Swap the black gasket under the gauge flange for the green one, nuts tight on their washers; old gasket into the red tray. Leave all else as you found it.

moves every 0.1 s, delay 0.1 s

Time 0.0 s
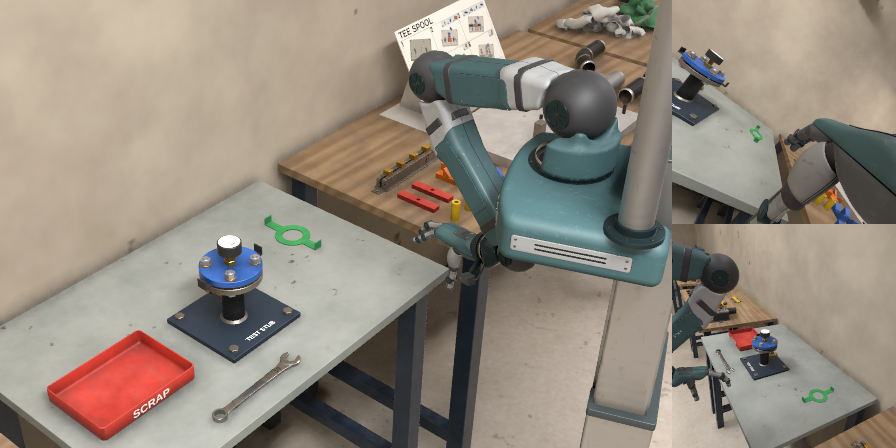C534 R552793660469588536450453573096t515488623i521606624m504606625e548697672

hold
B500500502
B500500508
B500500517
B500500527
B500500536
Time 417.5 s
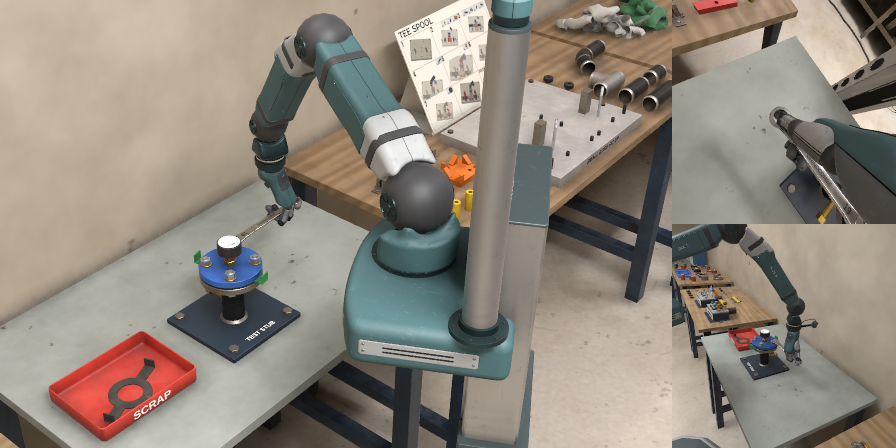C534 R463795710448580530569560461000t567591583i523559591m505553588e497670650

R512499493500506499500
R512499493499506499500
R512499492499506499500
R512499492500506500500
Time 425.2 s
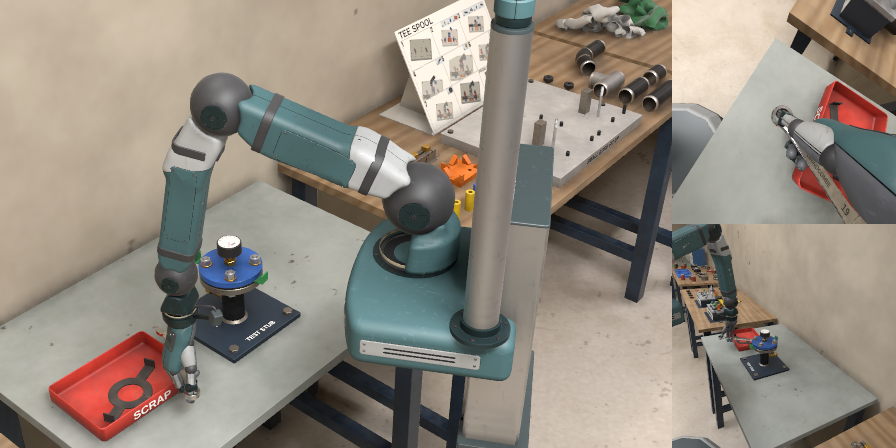C534 R441818605551580532433560457000t567594581i523559591m505554588e457675598

R500514499
R501508500
hold
hold
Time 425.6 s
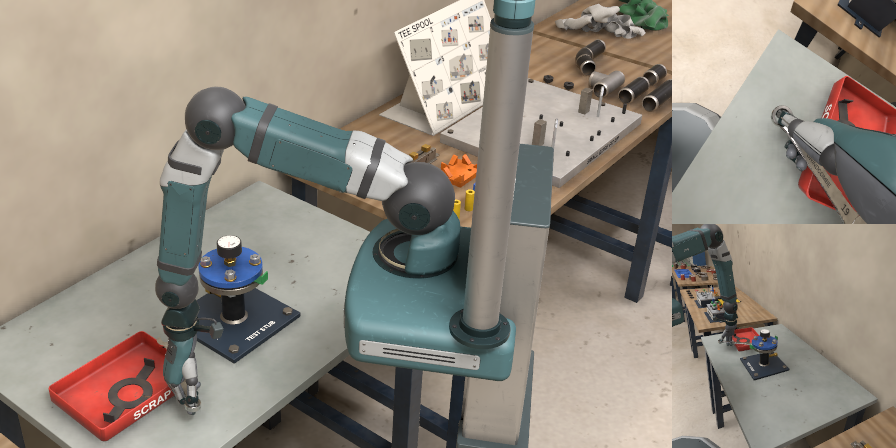C534 R441825604551580532433560457000t567594581i523559591m505554588e455680598

hold
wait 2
R500500500500500500500i500503503m500504506
Ri500511509m500514515
Ri500515512m501527521
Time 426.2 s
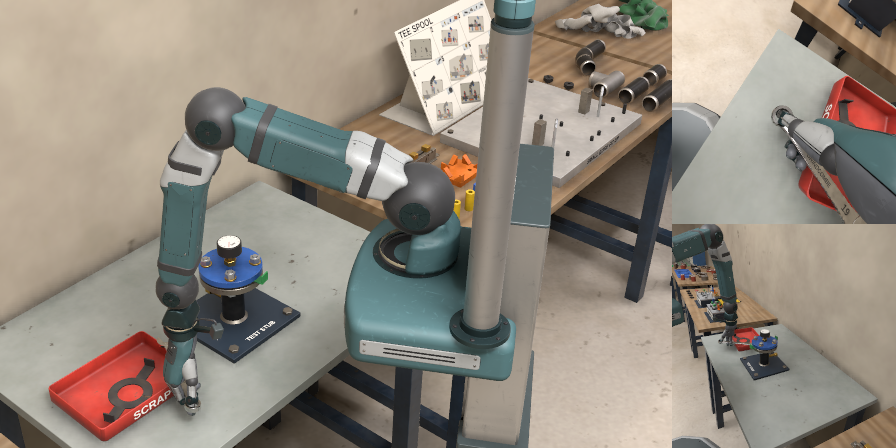C534 R441825604551580532433560457000t566594581i523561593m505555591e455680598

Ri501519510m500523515
Rt499501499m500517508
Ri500507502m499509503
hold
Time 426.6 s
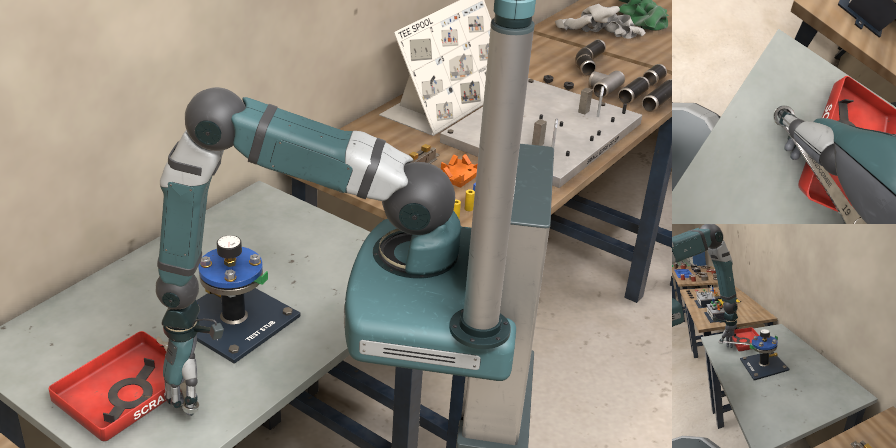C534 R441825604551580532433560457000t564596580i523580605m505581610e455680598

hold
Rt501500500
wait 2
R497499502500495500500
R495498504500490500500
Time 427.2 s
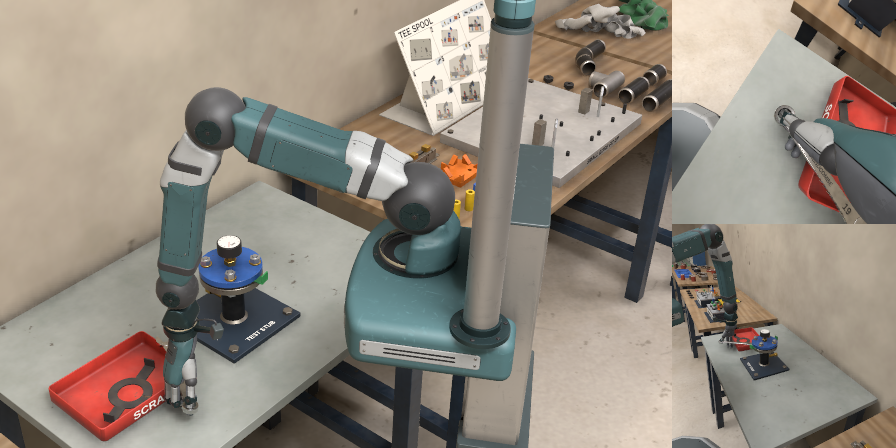C534 R441825604551580532433560457000t564596580i523581605m504584612e455680598

R492498504500485500500
R491499502500483500500t501500500
R490499500500482500500
R489499500500483500500
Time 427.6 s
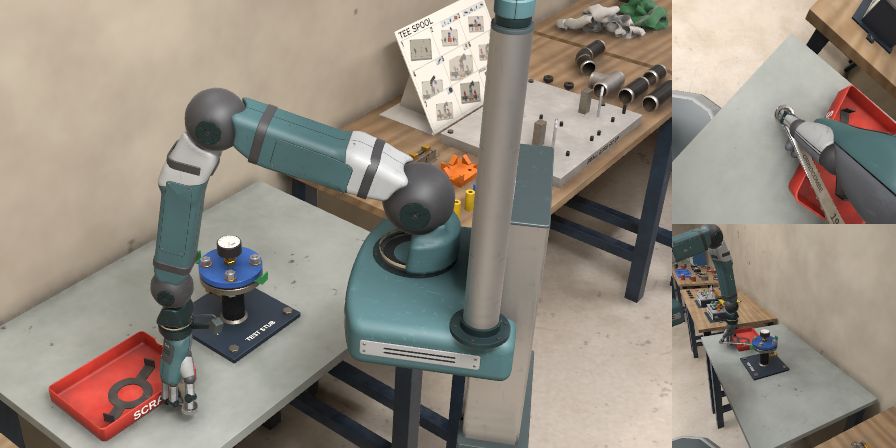C534 R438824606544580541442560445000t564596580i523581605m504584612e455681598

R489499499500483500500t502499499
R490499499500482500500t501500499
R489499498500482500500
R490499497500483500500t500499500
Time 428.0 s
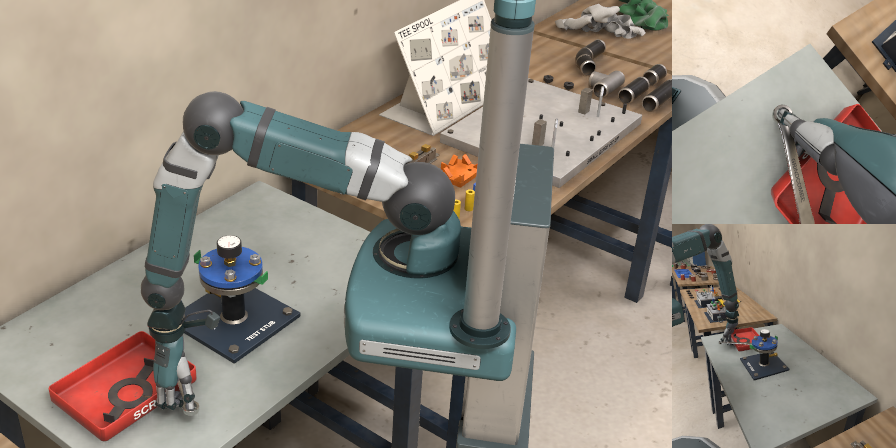C534 R433824606532580551457560433000t565596579i523581605m504584612e454681596

R491499497500485500500
R492499497500487500500
R495499498500492500500t499500500
hold
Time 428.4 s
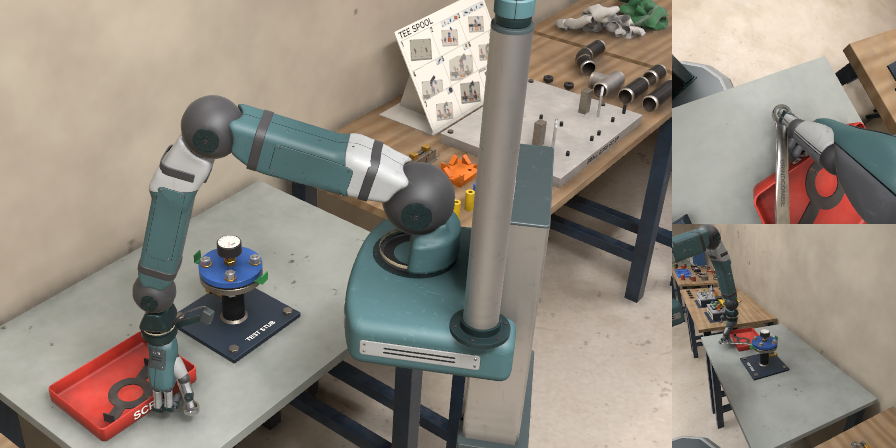C534 R428823605521580557473560425000t565595579i523581605m504584612e454682594

hold
hold
R500494501
R500487501
R500478500
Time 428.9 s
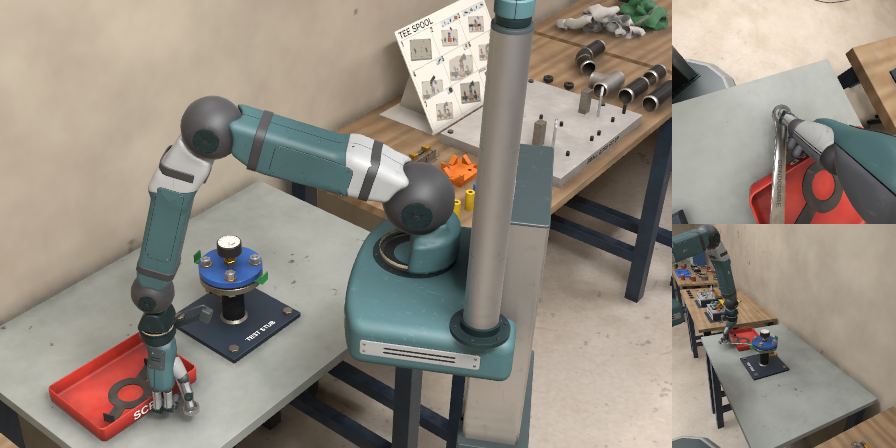C534 R428823605519580557475560424000t565595579i523581605m504584612e454681594

R500474501500502503500
R499479504501510512500
R499488508501518521500
R498496509500522526500
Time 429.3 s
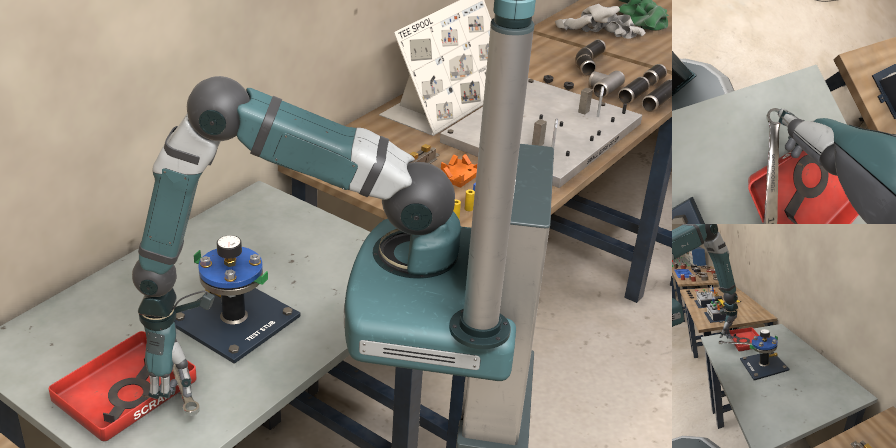C534 R427814605517581557467559426000t564595579i523581605m504584612e457672594

R498500509499521526500
R499502507499516521500
R499502505499511515500
R499501503499505508500
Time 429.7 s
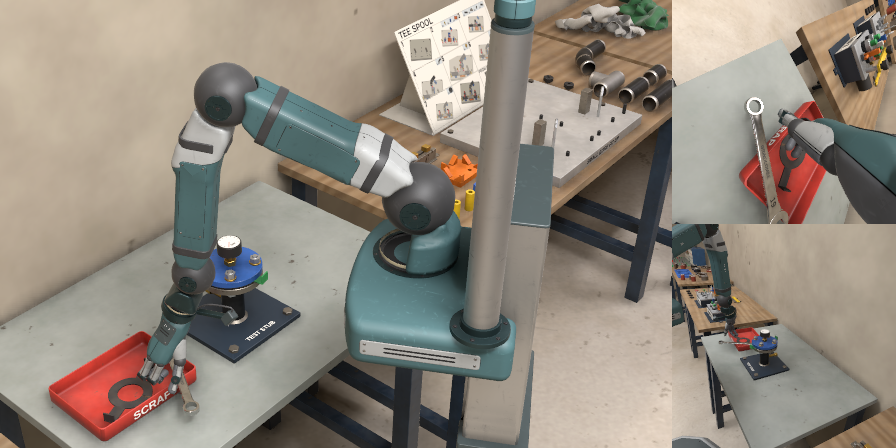C534 R426813609504584553430541441000t564595579i523581605m504584612e459669597

R500500501500502503500
hold
hold
Rt500500501
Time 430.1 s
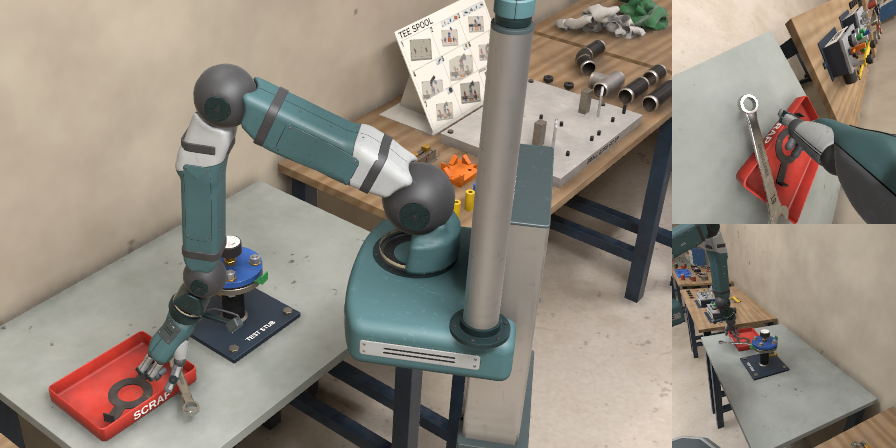C534 R426813609501585553425535444000t564595579i523581605m504584612e459670598

Rt507491507i500502506m500496499
Rt511463525i497510516m500481492
Rt495432540i494519518m501469482
Rt458410539i493521512m501467471
Rt447428524i497513504m500477473
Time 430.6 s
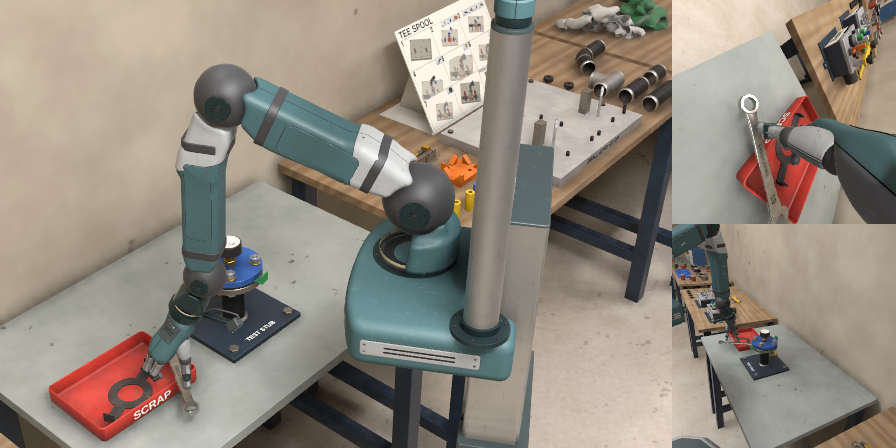C534 R426813609501585553425535444012t572552609i520596623m507561600e459670598

Rt452452506m500488481
Rt476477497i498501500m501497493
Rt488489497m501498495
Rt495505500i498495501
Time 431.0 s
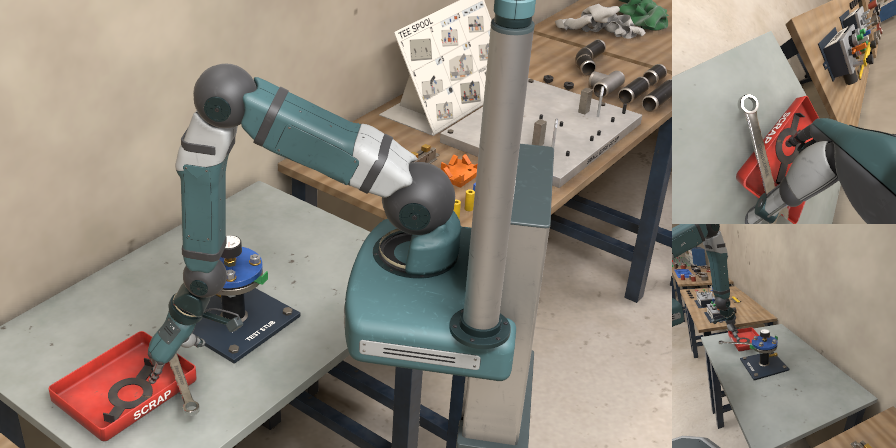C534 R426813609501585553425535444069t519490624i517605624m506545577e459670598

R500501501500501502500t497511501i499487501
R499502502499503504500t499512501i499487501
R499503503499505507500t500510498
R499503503499506509500t500510492i500492490
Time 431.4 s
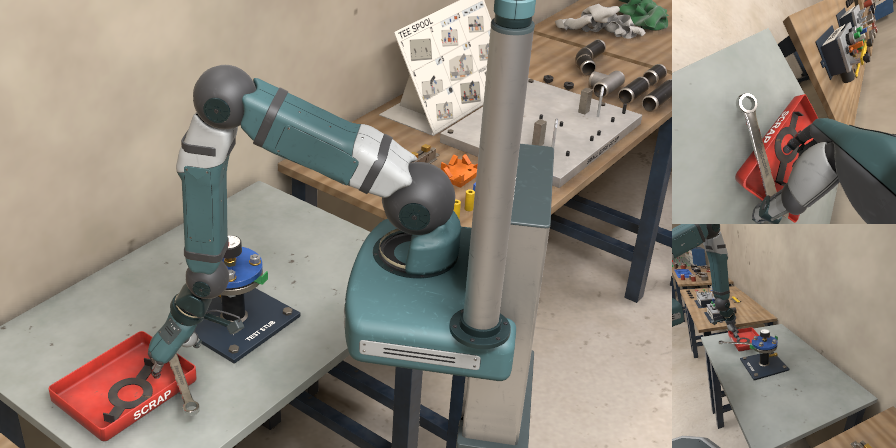C534 R426814610499585552422532446052t515500625i515591626m506543574e459671598

R500503503498507510500t500511486i500490485
R500504504498508511500t501511484i501490483
R500504504498507511500t501511488i501491489
R500504504498507511500t501513494i501490496
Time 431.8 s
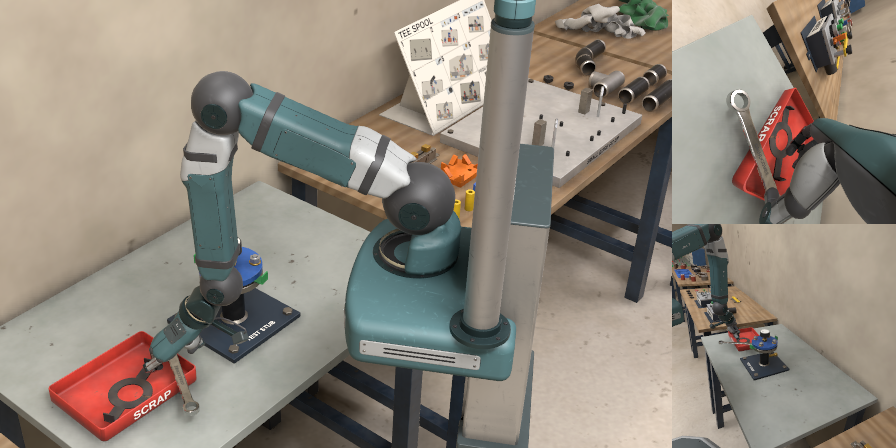C534 R425815611492586551413519454032t516514610i516579610m506543574e457674599

R499503503498507511500i502490499
R500504503498506510500t501504499i501495500
R500503503498505508500i500496500
R500503502499504506500
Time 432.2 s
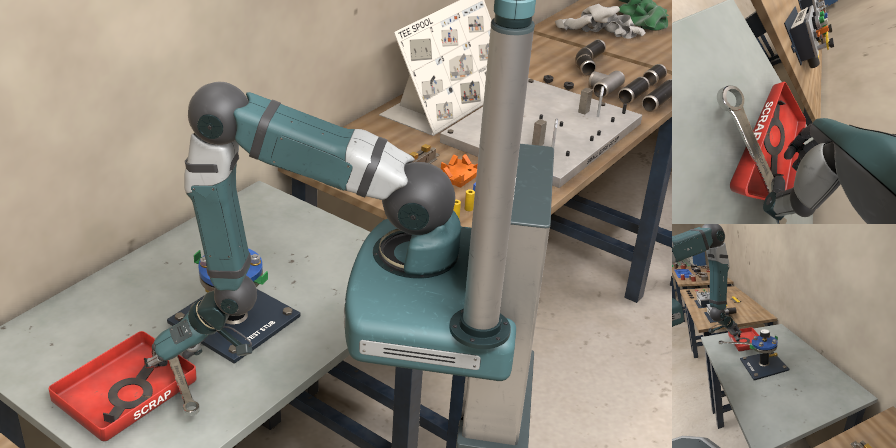C534 R425817612484586549408505462017t517524607i517569608m506543574e456679601

R500501501499502504500i500499500
Rt499500500i500498499
Rt500504499i501495498m500500498
Rt500501500i501498499m499500500
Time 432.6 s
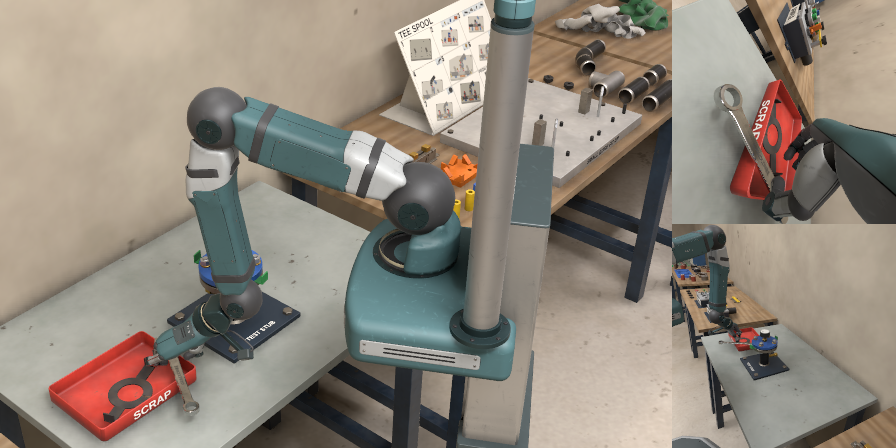C534 R425817613481586548407500464016t517524606i517567608m506543574e455682602

Rt501505499i501496499m500500498
Rt500501501i499503501m500500501
Ri499503501
hold
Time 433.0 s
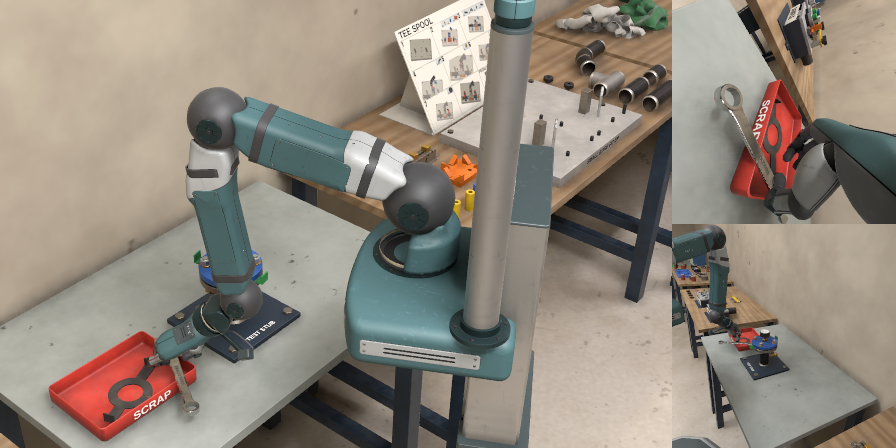C534 R425817613481586548407500464012t517527606i518565607m506543573e455682602

Rt500499500
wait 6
R500508500
R500516500
R500520500
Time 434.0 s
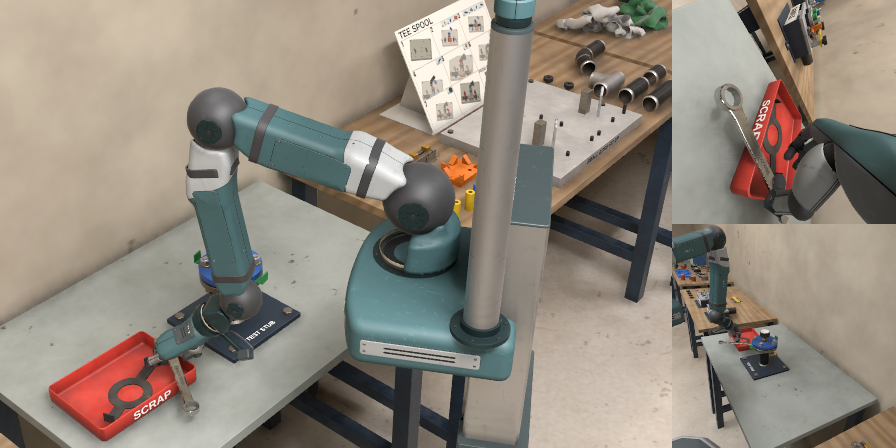C534 R425818613481586548407500464014t517526606i517567608m506543574e455683602

R500517500
R501510500
R500503500
R500501500
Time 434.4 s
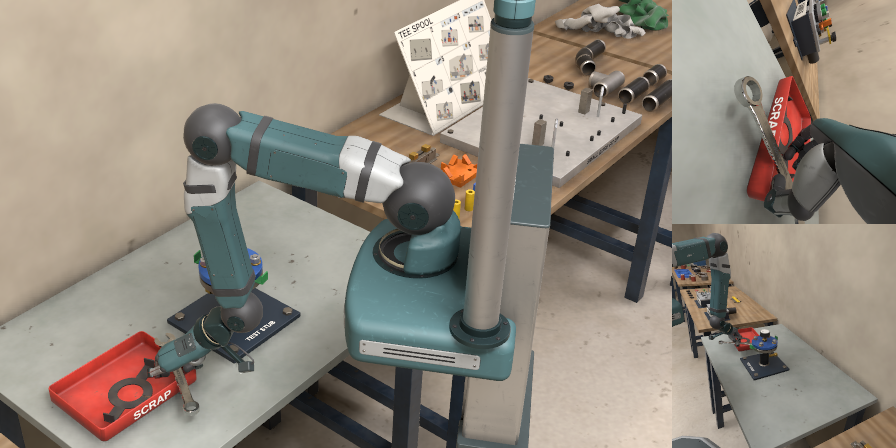C534 R425825613481586548407500464014t517527606i517567608m506543574e453690602

hold
hold
hold
hold
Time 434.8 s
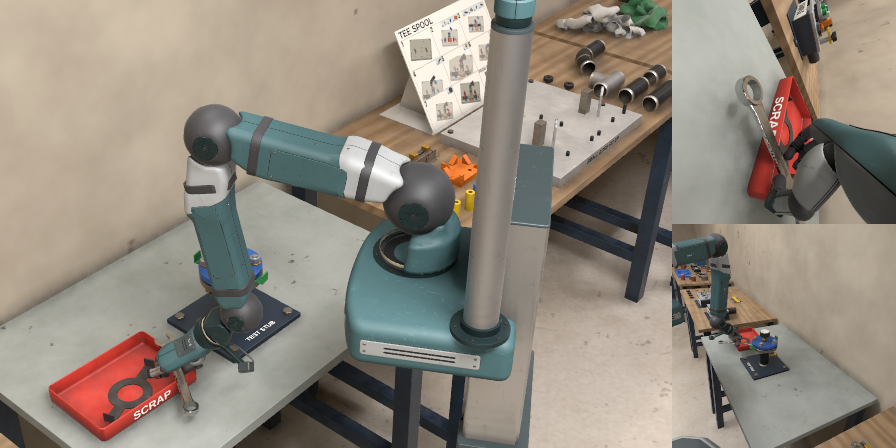C534 R425825613481586548407500464013t517527606i517567608m506543574e453690602

Rt501499501
hold
hold
hold
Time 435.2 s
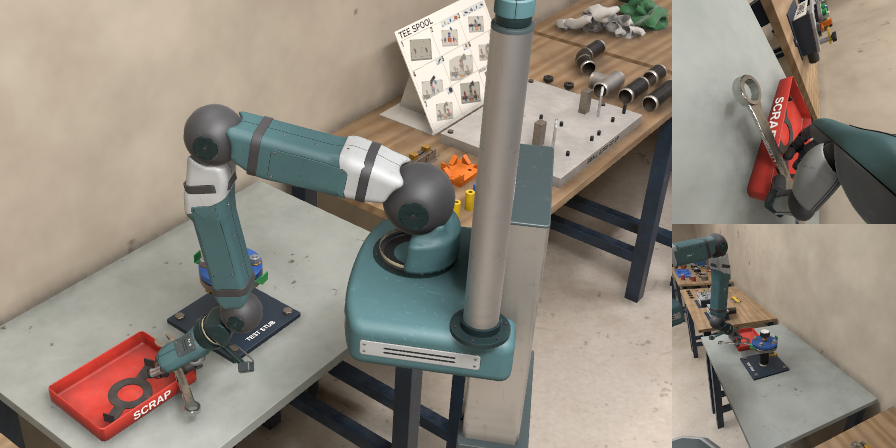C534 R425825613481586548407500464014t517527606i517567608m506543574e453690602

hold
Rt502499501
hold
hold
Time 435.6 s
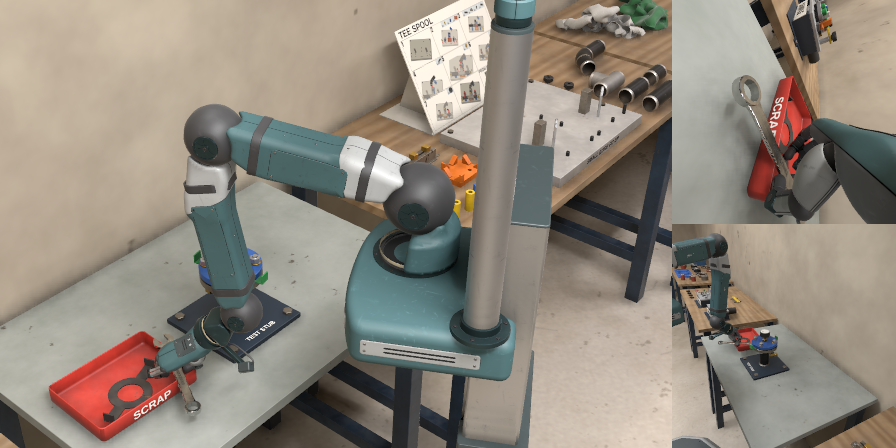C534 R425825613481586548407500464014t517526606i517567608m506543574e453690602

hold
hold
hold
hold
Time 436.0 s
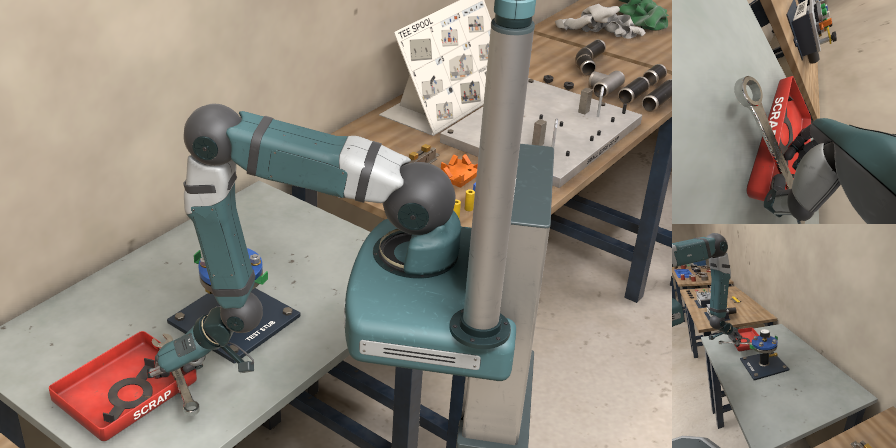C534 R425825613481586548407500464014t517526607i517567608m506543574e453690602

hold
hold
hold
hold
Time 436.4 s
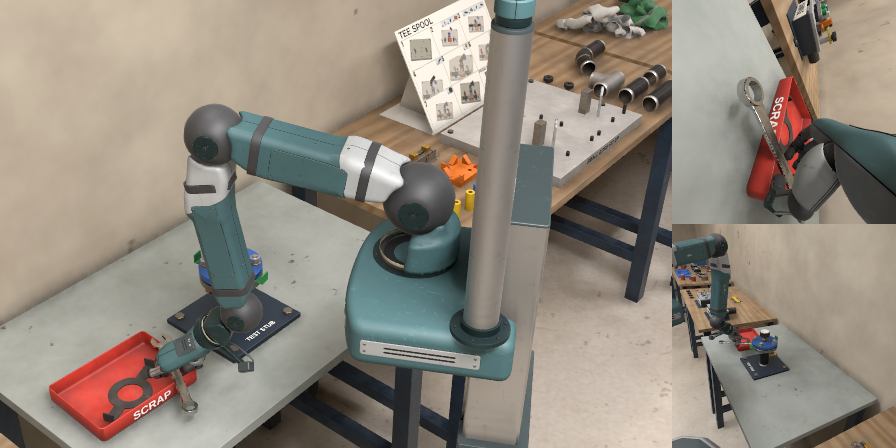C534 R425825613481586548407500464014t517526607i517567608m506543574e453690602

hold
Rt501499500
hold
Rt501505500i501495500
Rt500505500
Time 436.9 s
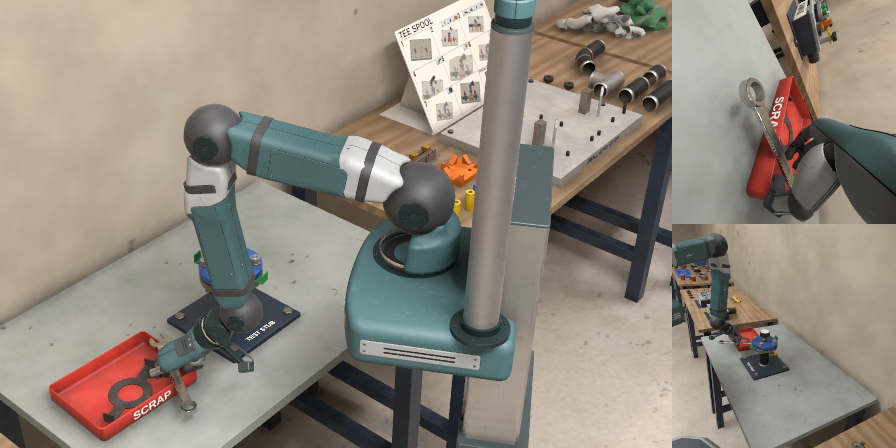C534 R425825613481586548407500464014t517526606i517567608m506543574e453690602

Ri500499500
Ri499502500
hold
Rt500502500
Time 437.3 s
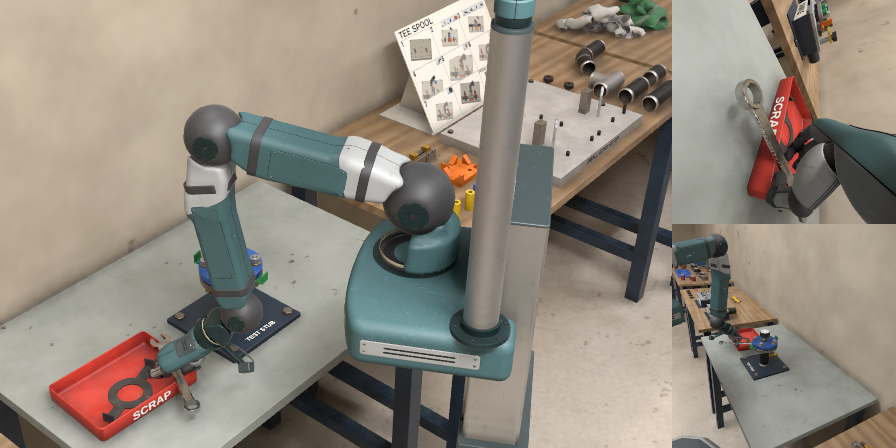C534 R425825613481586548407500464008t517531606i517566608m506543574e453690602

Rt500502500
Rt500503500
hold
Rt500501500
Rt500499499i500497499
Rt501501498i501495498m500500497
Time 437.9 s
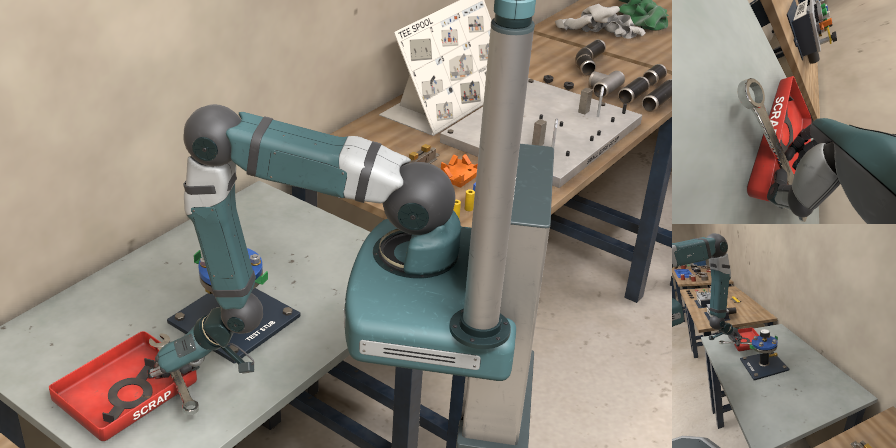C534 R425825613481586548407500464006t517534606i517567608m506543574e453690602

R500497500
R500491500m500500497
R504482500498502500500t500502499i500497499m500500497
R513472501494507499500m500500497
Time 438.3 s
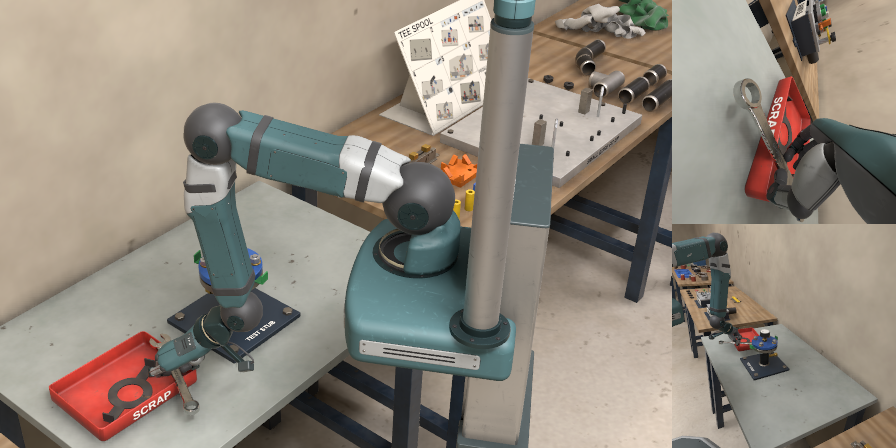C534 R425823613481586548407500464004t518534605i518563607m506543571e453688602

R527467502488515499500t500502500i500498500m500500497
R546471503480525499500t500499502i500500502m500500503
R540483502482523499500t499501502i500497502m500500506
R520494502t499502501i500496501
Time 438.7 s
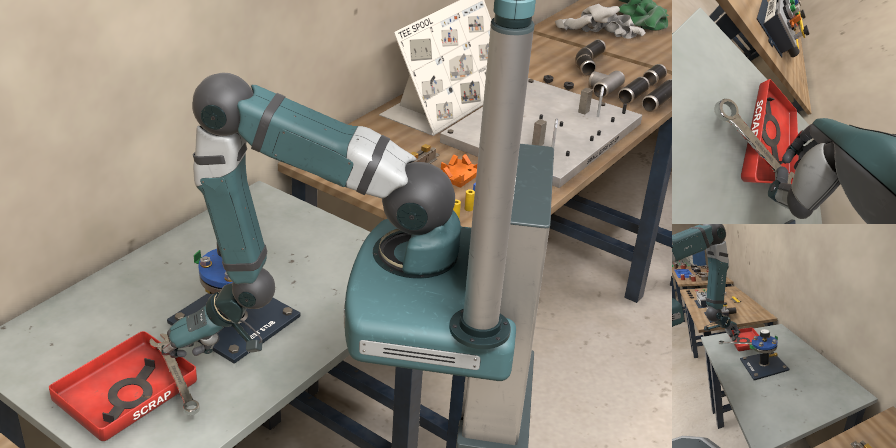C534 R435812612490593536401496483001t518536605i518561607m506543568e458675605

Ri501495500
R500501501t500503500i501495500
Ri500495500
Ri500495500
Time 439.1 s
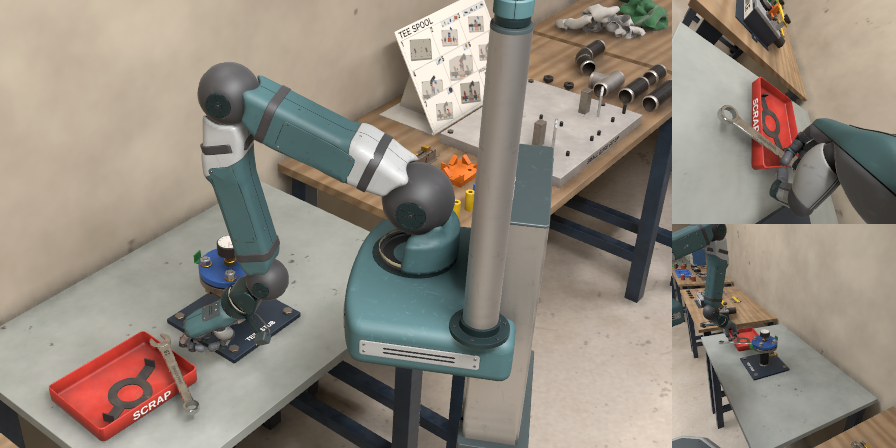C534 R441811612494595530400496494000t517537606i519556608m506543574e460673606

R498500500501499500500t500491500i499510499
R492503500503495499500t500488500i499514499
R485506500506491498500t500489501
R479508500509487497500t500494500i499506500
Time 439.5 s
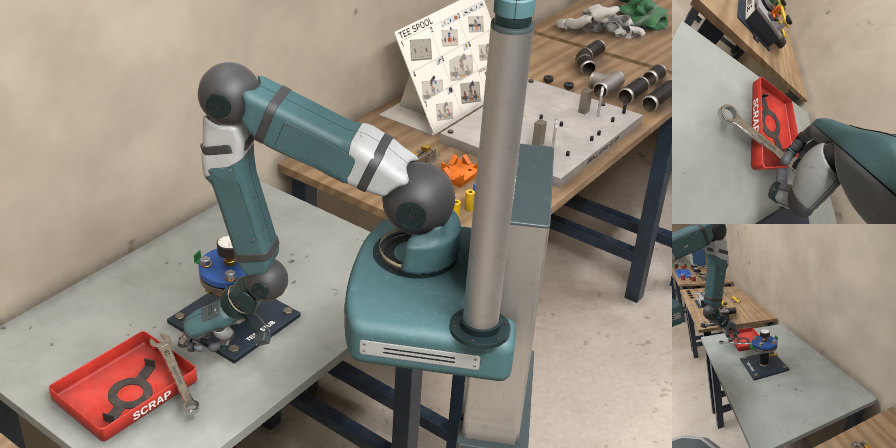C534 R440811613494595531400497491005t517532606i518561607m506543574e459673606

R474510499511484496500
R472511499512483496500
R474512499511484497500
R481515499508488497500
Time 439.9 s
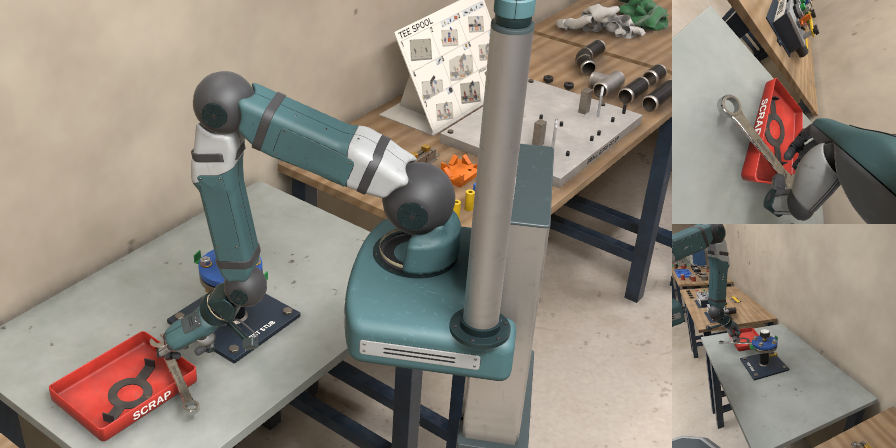C534 R430815613491590543404504471014t518526606i517567607m506543574e457676603

R487518499505492498500
R494518500
R498515500
R500512499
